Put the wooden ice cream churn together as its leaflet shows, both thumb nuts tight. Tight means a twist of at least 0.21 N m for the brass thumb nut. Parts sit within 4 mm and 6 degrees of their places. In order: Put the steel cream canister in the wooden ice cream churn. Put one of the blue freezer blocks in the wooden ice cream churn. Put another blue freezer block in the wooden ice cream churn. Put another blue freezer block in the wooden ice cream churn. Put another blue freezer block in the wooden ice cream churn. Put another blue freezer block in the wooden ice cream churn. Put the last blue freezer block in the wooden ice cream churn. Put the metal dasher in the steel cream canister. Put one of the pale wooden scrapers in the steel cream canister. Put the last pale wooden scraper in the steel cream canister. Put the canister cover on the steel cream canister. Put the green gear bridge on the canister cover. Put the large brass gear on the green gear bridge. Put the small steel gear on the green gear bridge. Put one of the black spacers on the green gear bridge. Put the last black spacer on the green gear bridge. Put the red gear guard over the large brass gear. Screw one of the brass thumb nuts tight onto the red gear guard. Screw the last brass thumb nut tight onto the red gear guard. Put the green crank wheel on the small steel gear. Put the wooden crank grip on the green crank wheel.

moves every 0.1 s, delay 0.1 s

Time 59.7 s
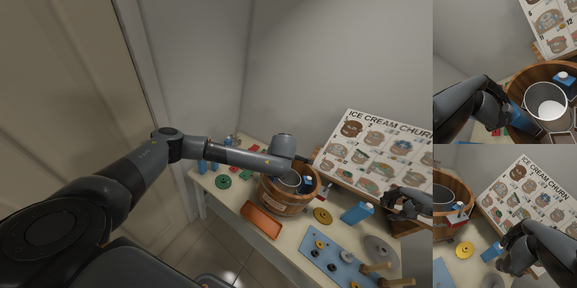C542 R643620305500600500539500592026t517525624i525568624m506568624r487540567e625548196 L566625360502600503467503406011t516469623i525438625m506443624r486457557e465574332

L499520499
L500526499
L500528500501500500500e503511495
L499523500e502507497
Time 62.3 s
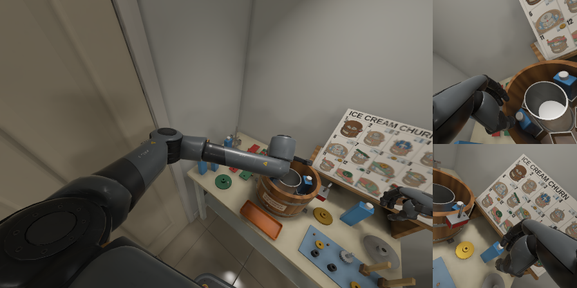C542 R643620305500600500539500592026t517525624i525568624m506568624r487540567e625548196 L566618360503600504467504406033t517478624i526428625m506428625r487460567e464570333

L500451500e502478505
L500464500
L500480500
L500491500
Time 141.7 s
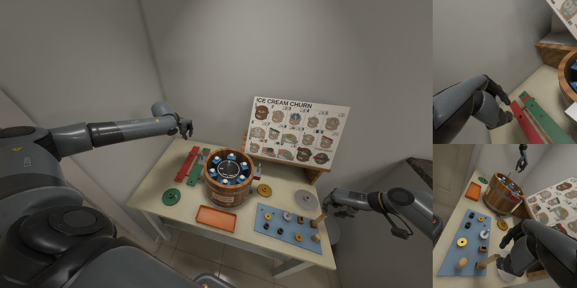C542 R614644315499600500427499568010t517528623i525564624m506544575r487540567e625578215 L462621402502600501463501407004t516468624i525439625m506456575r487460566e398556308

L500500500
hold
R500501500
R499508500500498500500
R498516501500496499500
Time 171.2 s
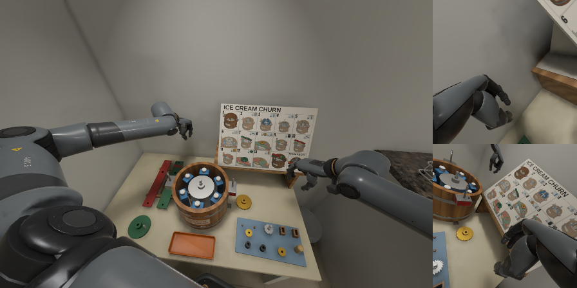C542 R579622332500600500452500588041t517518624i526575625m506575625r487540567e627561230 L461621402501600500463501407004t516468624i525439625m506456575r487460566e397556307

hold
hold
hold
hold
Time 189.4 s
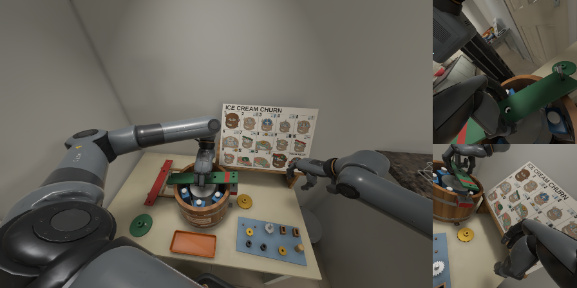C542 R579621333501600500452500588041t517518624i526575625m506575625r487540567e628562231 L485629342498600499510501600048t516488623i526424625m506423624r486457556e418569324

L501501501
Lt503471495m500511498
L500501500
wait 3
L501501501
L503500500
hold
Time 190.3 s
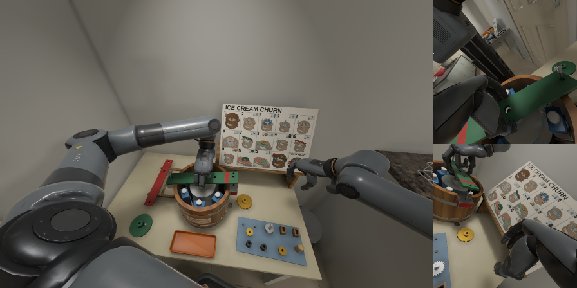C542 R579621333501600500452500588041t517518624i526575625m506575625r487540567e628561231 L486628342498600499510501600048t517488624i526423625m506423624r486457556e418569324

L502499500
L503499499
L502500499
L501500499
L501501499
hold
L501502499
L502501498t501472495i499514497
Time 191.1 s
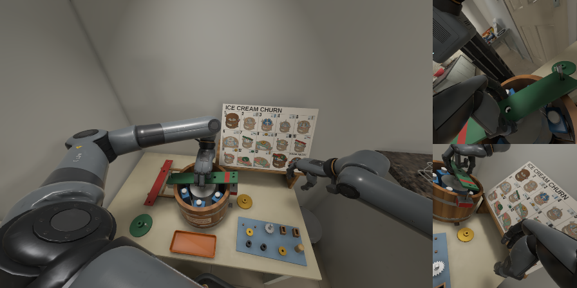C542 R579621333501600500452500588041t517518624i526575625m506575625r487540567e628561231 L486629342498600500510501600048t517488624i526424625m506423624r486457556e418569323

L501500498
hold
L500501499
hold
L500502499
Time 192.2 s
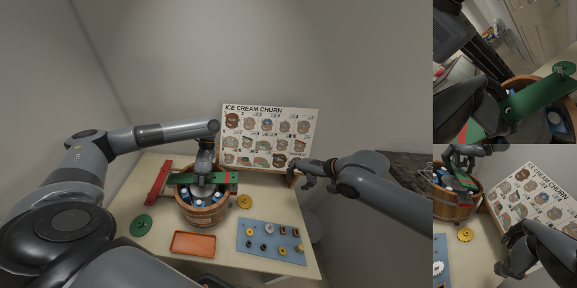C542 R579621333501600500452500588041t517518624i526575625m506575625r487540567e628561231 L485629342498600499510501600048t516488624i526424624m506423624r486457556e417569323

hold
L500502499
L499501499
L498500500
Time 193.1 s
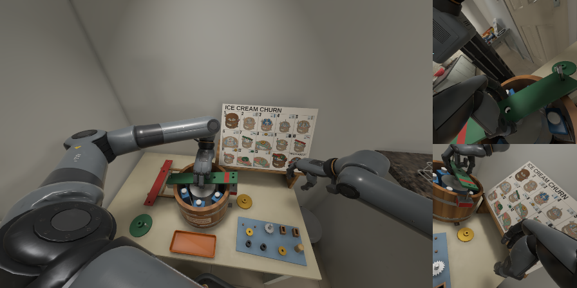C542 R579621333501600500452500588041t517518624i526575625m506575625r487540567e628561231 L485629342498600499510501600048t516488624i526424624m506423624r486457556e417569323

L498501500
L498500501
L498500502
L498499502
hold
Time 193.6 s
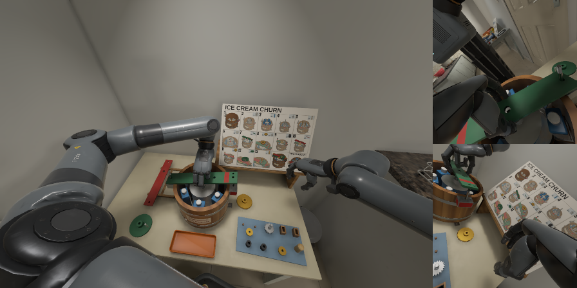C542 R579621333501600500452500588041t517518624i526575625m506575625r487540567e627561231 L485628342498600499510501600048t516488624i526424624m506423624r486457556e417569323

L499499503
L499498503
L499499501t504472495
L499501500
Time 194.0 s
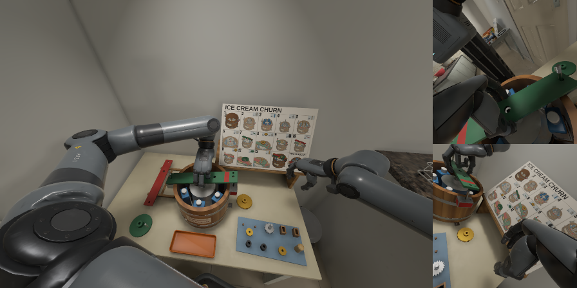C542 R579621333501600500452500588041t517518624i526575625m506575625r487540567e628561231 L485628342498600499509501600048t516488624i526424624m506423624r486457556e417569323

L499501500
L499502500
hold
L499501501
L500500502
hold
L501499501
L502499501
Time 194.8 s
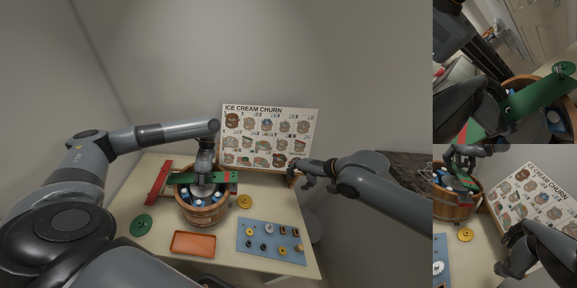C542 R579621333501600500452500588041t517518624i526575625m506575625r487540567e628562231 L485628343498600499510501600048t517488624i526423624m506423624r486457556e418569324

L502499502
L503498501
hold
L502500500
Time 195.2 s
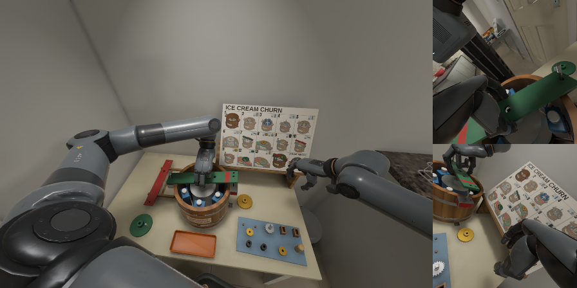C542 R579621333501600500452500588041t517518624i526575625m506575625r487540567e628561231 L486628343498600499510501599048t518488624i526423624m506423624r486457556e419569324

L501501500
L501502500
hold
L501502500t501472495i499514498
L502501499
L504501498
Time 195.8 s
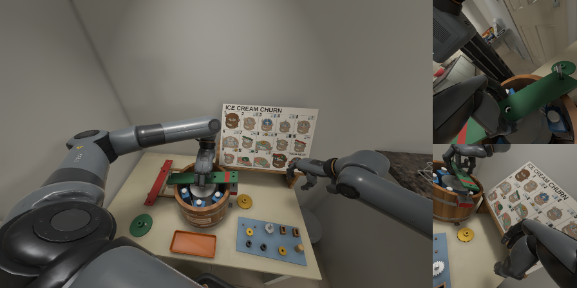C542 R579621333501600500452500588041t517518624i526575625m506575625r487540567e628562231 L486629343498600499510501599048t517488624i526423625m506423624r486457556e419569324

hold
L504499497
L503499498
L502500499
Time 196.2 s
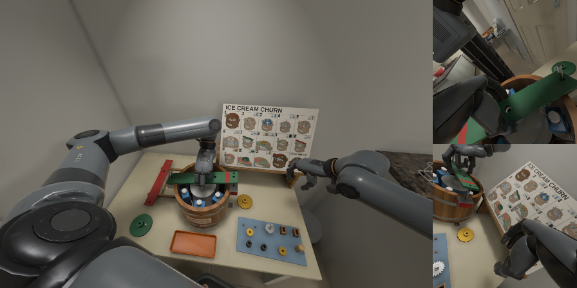C542 R579621333501600500452500588041t517518624i526575625m506575625r487540567e628561231 L486628342498600499510501599048t517488624i526423625m506423624r486457556e419569323

L501501499
hold
L501502499
L502501499
L502500498
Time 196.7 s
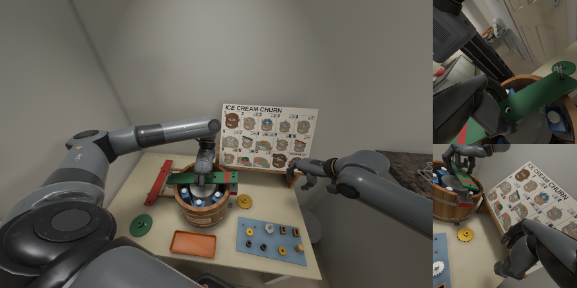C542 R579621333501600500452500588041t517518624i526575625m506575625r487540567e628561231 L486628342498600499510501600048t517488624i526423625m506423624r486457556e418569323

L501500498
L500501498
hold
L500502499
hold
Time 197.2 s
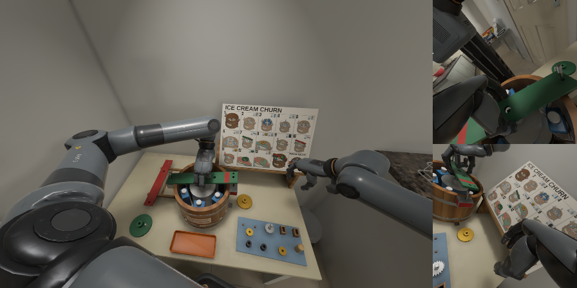C542 R579621333501600500452500588041t517518624i526575625m506575625r487540567e628561231 L485629342498600500510501600048t517488624i526424625m506423624r486457556e418569323

L500501498
L500500497
L501500497
L500499497
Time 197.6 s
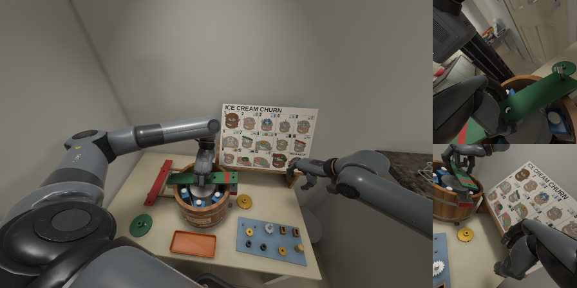C542 R579621333501600500452500588041t517518624i526575625m506575625r487540567e628561231 L485628342498600499510501600048t517488624i526424625m506423624r486457556e418569323

L499498498
L501500499
hold
L501501499
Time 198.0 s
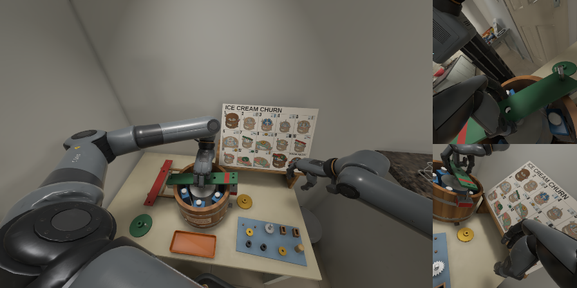C542 R579621333501600500452500588041t517518624i526575625m506575625r487540567e628561231 L485628341498600499510501600048t517488624i526424625m506423624r486457556e418569323

L501502500
L500502500
hold
L500501501
L499500502
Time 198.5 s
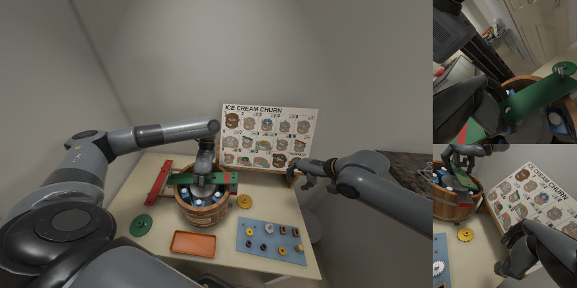C542 R579621333501600500452500588041t517518624i526575625m506575625r487540567e628562231 L485628342498600499510501600048t516488624i526424625m506423624r486457556e418569323

hold
L499499503
hold
L499499502
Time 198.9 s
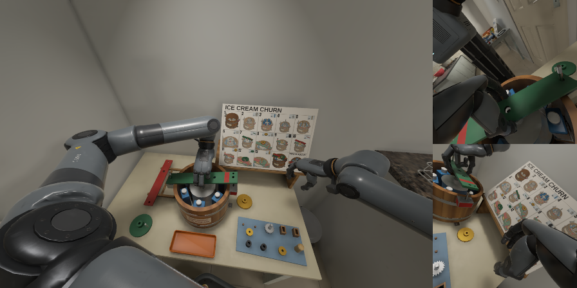C542 R579621333501600500452500588041t517518624i526575625m506575625r487540567e628561231 L485628342498600499510501600048t516488624i526423625m506423624r486457556e417569323

L499498502
L499499501
L499500501
L499501501
L499502500
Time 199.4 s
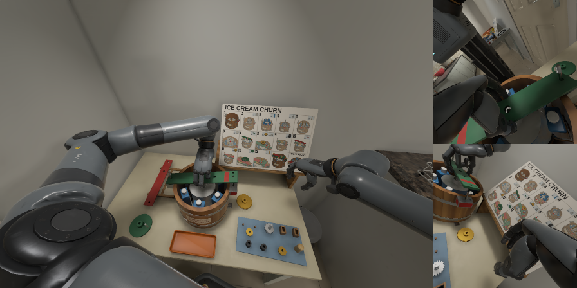C542 R579621333501600500452500588041t517518624i526575625m506575625r487540567e628561231 L485628343498600499509501600048t516488624i526423625m506423625r486457556e418569323

hold
L498502500
L499501500
L500500500
hold
L501499499
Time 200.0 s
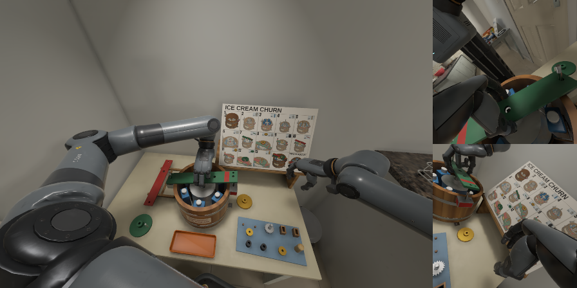C542 R579621333501600500452500588041t517518624i526575625m506575625r487540567e628561231 L485628343498600499509501600048t517488624i526423625m506423624r486457556e418569323

hold
L502499499
L502498498
L501498498
L501500499
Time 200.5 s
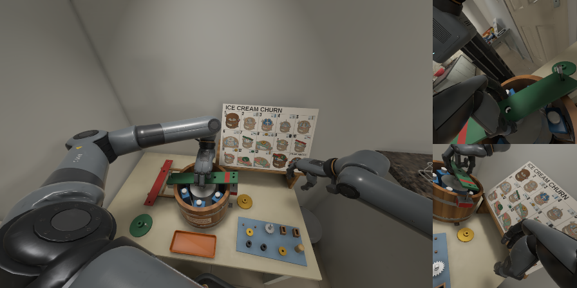C542 R579621333501600500452500588041t517518624i526575625m506575625r487540567e628561231 L486628342498600499510501600048t517488624i526423625m506423625r486457556e418569323

L501501499
L501502499
hold
L502502500
L502501499
L501500499
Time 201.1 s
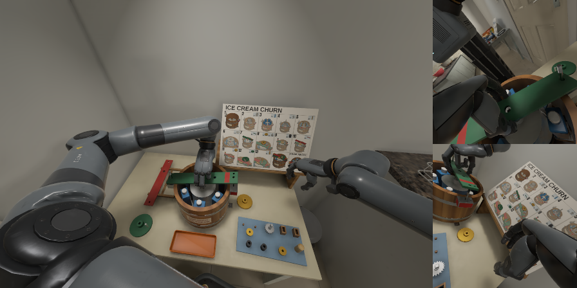C542 R579621333501600500452500588041t517518624i526575625m506575625r487540567e628562231 L486628342498600500510501600048t517488624i526423625m506423625r486457556e418569323

L501501500
hold
L500502500
hold
hold
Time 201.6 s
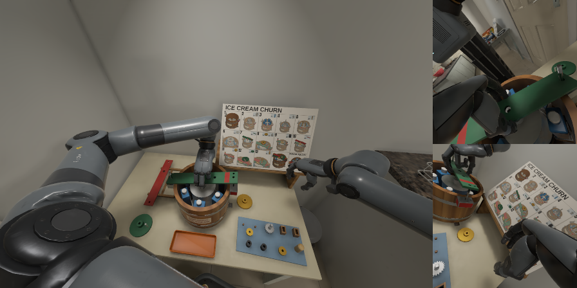C542 R579621333501600500452500588041t517518624i526575625m506575625r487540567e628561231 L486628342498600499510501600048t517488624i526423625m506423625r486457556e418569323

L501502500
L502501500
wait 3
L502500500500500501500
L502499500500499502500
L502497500500499503500
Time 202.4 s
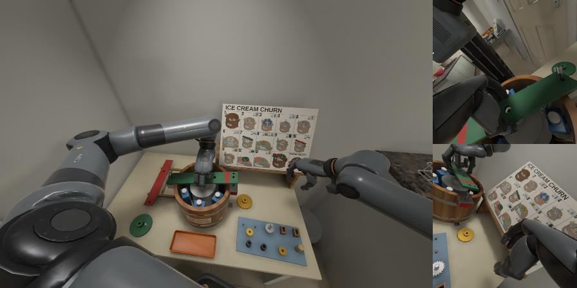C542 R579621333501600500452500588041t517518624i526575625m506575625r487540567e628561231 L486628342497600499509501600048t517488624i526423625m506423625r486457556e419570324

L503495500501500503500e505495504
L503494499501500503500e505491505
L503494499500500503500e504492504
L503493499500500502500e505494504
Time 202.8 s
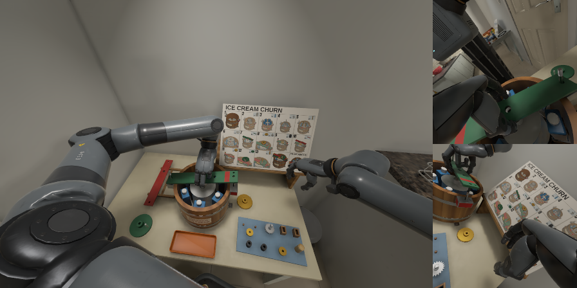C542 R579621333501600500452500588041t517518624i526575625m506575625r487540567e628561231 L486627342492600499509501600048t517488624i526423625m506423625r486457556e421567325

L503493499e501493502
L503494499e500495501
Le501498501
hold
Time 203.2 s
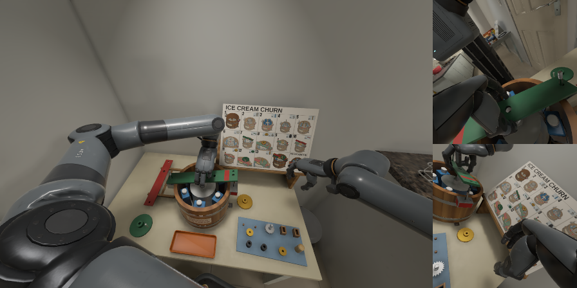C542 R579621333501600500452500588041t517518624i526575625m506575625r487540567e628561231 L486626342491600499509501600048t517488624i526423625m506423625r486457556e421565325

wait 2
R493497500500501500500t500506500i499495500m500494500
R484495501500503500500t500512500i499489500m500489500
R473492502500505500500t500512500i499488500m500488500
R464490503500507500500t500503500i500498500m500499500
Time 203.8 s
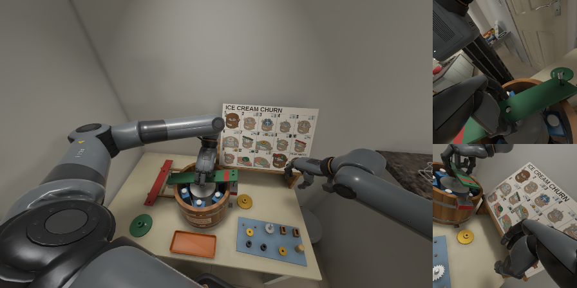C542 R574620333501600500455500589027t517525624i525568625m506568625r487540567e627563234 L486626342491600499509501600048t517488624i526423625m506423625r486457556e421565325

R459488503500507500500t501510497i500496498m500496498r500500498
R458488503501507501500t500502500i500497500m500498500r500500501
R458488503501507501500t500505498i500496499m500496499r500500499
R458488503500508500500t501510497i499494499m500494498r500500498
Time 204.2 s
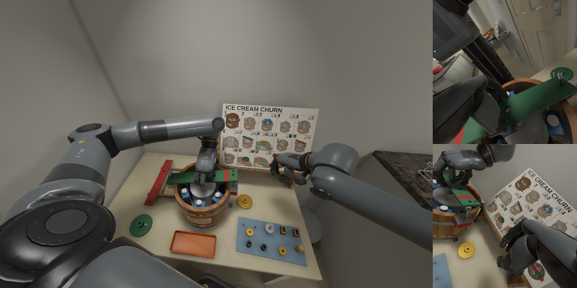C542 R556615335500600500465500594014t517533623i525563624m506563624r487540566e623569245 L486626342491600499509501600048t517488624i526423625m506423625r486457556e421565325

R457488503500508500500t499497500i500501500m500501500r500500501
R457489503500507501500t500504500i500498500m500498500r500500499e480506535
R458493503500507501500t499493503i500502502m500502502r500500502e477505535
R458496503500508500500t500501500i500499500m500499500r500500501e473506535
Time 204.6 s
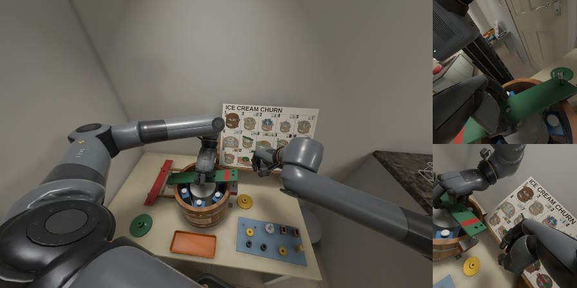C542 R536610337500600500477500597010t517535622i525561624m506561624r487540566e614573260 L486626342491600499509501600048t517488624i526423625m506423625r486457556e421565325

R457499503501508500500t500496501i500501501m500501501
R458502503501507500500i500501500
R466507503500505500500
R476510502500504500500
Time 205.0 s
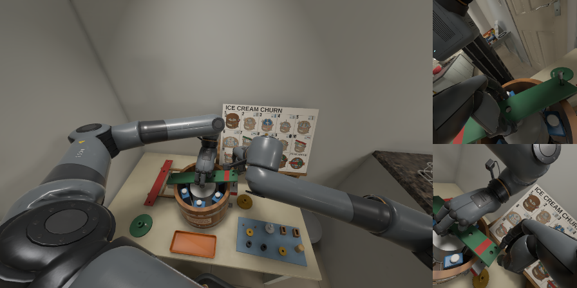C542 R518610338500600500488500599013t517532623i525562625m506562625r487540567e600576273 L486626342491600499509501600048t517488624i526423625m506423625r486457556e421566325

R487512500
R494511499
R499507499
hold
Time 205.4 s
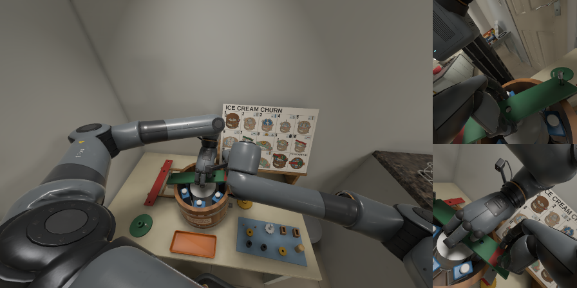C542 R512615339501600500490500600014t517532623i525562625m506562625r487540567e596579275 L486626342491600499509501600048t517488624i526423625m506423625r486457556e421566325

hold
hold
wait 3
R502499498 Lt501472494i500514497m499512498
hold
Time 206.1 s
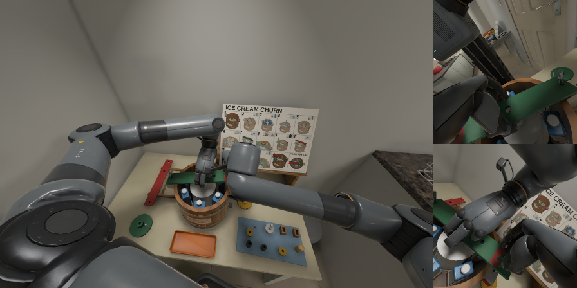C542 R512615339501600500490500600014t517532623i525562625m506562625r487540567e597579275 L486626342491600499509501600048t517488624i526423625m506423625r486457556e421566325

hold
hold
R500501500
R498502500 L503497499501500500500
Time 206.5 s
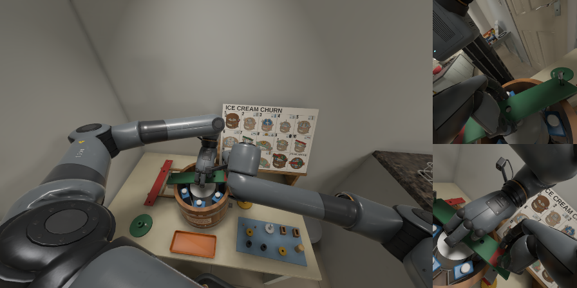C542 R512616339500600500490500600014t517532623i525562625m506562625r487540567e597579275 L486626342491600499509501600048t517487624i526423625m506422626r486457556e421566325

R497503500
R498504500 L502497499
R498504501 Lt500474495i500514497m499514496
R498504501 Li500510498m499517495
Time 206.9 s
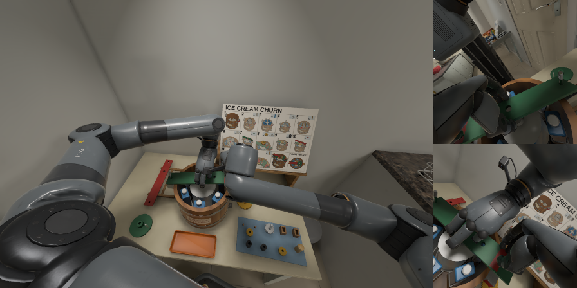C542 R510617340501600500490500600014t517532623i525562625m506562625r487540567e595580276 L486626342491600500509501600045t517485623i526427624m506420626r486457556e420565325

R500504500 L502499500500499499500
R502504499 L502498500500499498500
R503502499 L502496499500500498500
R503501499 L502494499500500497500i500509498m499517494
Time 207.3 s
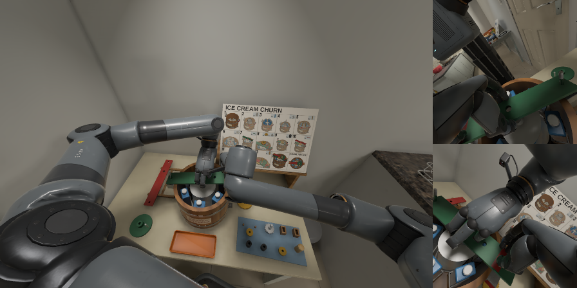C542 R511619340500600500490500600014t517532623i525562625m506562624r487540567e595580275 L486626342492600500509501600045t516485623i526427624m506421626r486457556e420565325

R503501499 L502493499500500497500
R503501499m500501500 L502492499500500497500
R503501499 L502492500500500497500
L502493500500500497500
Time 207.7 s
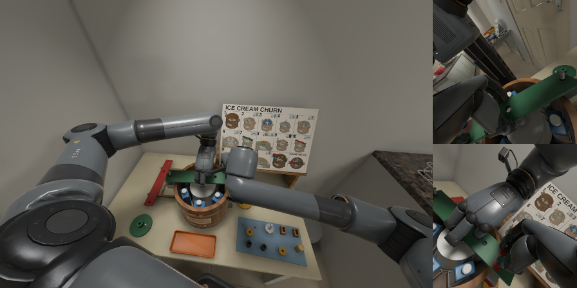C542 R511619340500600500490500600014t517531623i525562625m506561624r487540567e596580275 L486624342496600500509501600038t516482623i525433623m506422625r486457556e419564324

R502500499500501500500 L501494499500500497500t503474494i499508499m500519494
Rm500502501 L501494498500500497500
L501495498m500521494
R501501499m500503502
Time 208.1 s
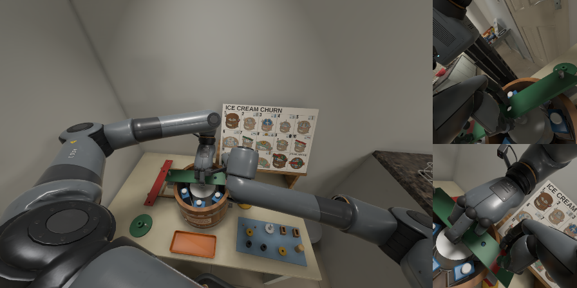C542 R512619339500600500491500600014t517531623i525562625m506561623r487540567e596580275 L486623342499600500509500600033t516481623i525441622m506421626r486457556e418564324

hold
Rm500504502
R501500499500501500500 L501498498t503479496i500499501m500519494
R501499499500503501500e499497502 L501499498t503482496i500497501m500518494
R501498499500506501500t500495500i501505500m500511502 L501501498t502484497m500517495
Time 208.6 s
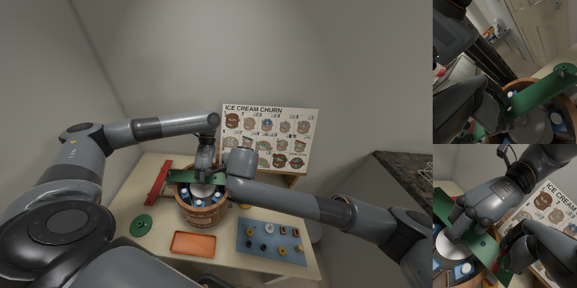C542 R512619339500600500493500600014t517531623i525562625m506561624r487540567e596580275 L486623342499600500510500600034t516481623i525440622m506421627r486457556e418564324

R501497498500508500500t500489500i501511500m500518501 L500503499t502486498i500497501m500516495
R500497498500509500500t500484500i501516500m500524500 L500505499t502487498
R500500500500500500500t500482500i502518500m500518499 L500499500500500500500t502488498i500498501m500515496
Rt500481500i502518500m500513499 L501498500t502487498
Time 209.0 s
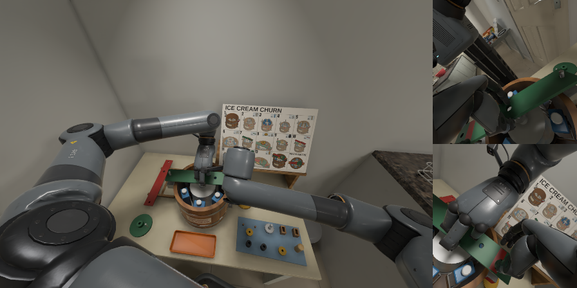C542 R512618339500600500501500600048t517517623i526578625m506584625r487540567e595581276 L486623342500600500510500599036t516482624i525437623m506422626r486457556e418564324

L501499500500499500500
Rm500503500 L501499499
hold
hold
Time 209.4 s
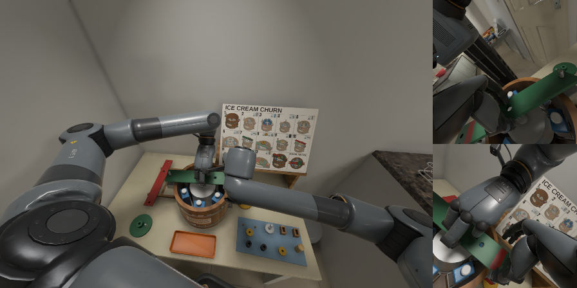C542 R512619339500600500500500600070t517504623i527590625m506590625r487540567e595580276 L486623342499600500510500600036t517482624i525436624m506422627r486457556e418564324

L501499498t501488498m500513496
L501500497t500495500m500506499
Lt500501500m500499500
Li500499500
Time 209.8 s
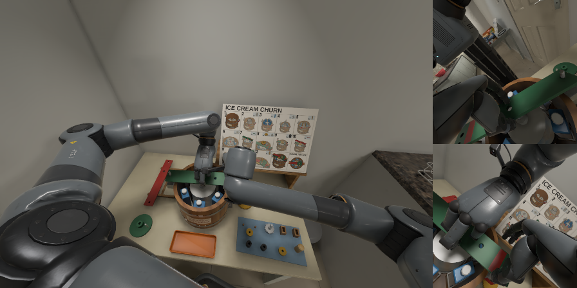C542 R512619339500600500499500600070t517504623i527590625m506590625r487540567e595580275 L486623342499600500510500600038t516483624i525436624m506422627r486457556e417564324

Lt500501500i500498500m500498500
Lt500502500i500497500m500497500
Lt500506500i501486501m500494499r500502504
Lt500510500i502481501m500491499r500501505
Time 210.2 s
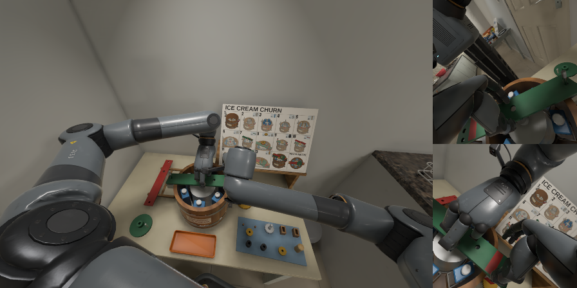C542 R512619339500600500499500600070t517504623i527590625m506590625r487540567e595580276 L486623341500600500509500600044t516485624i525432624m506418626r486457557e417564324

Lt500514500i502478501m500488498r500500506
Lt500509500m500493499r500501506
Li501492500m500497499r500501505
Rt500501500i500499500m500499500 L499500500i500499500r500502504
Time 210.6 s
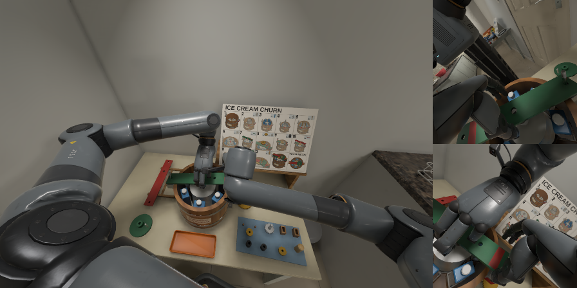C542 R512618339500600500499500600070t517504623i527590625m506590625r487540567e595580276 L486623342500600500509500600071t516497624i527410625m506408625r487459564e417564324

R497501500500501498500 L493501501499500498500t501494500i500504500m500503500
R493501500500502496500 L486502502499500496500t500499500i500501500m500502500
R490502501499503495500 L481503502499501495500t501493500i500502500m500504500
R489502501499504494500 L478503502499501494500t500501500i500499500m500501500
